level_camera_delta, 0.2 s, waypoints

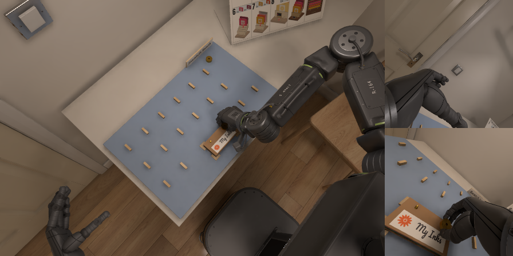R 135 821 298, -1 100 0, -65 0 76, 17, tips 12 24 104, 20 54 106, 5 53 105, -9 36 47, -18 35 43. L -196 528 28, 46 -1 89, 89 -1 -46, 81, tips 13 10 103, 18 -89 104, 3 -89 105, -11 -90 102, -24 -88 86. Camera 868, 3 94 33, 100 -3 0

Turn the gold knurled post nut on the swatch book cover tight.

R500500500500500500485t501504499i499497499m500499499r501499500l500500500 L499500500500500500500
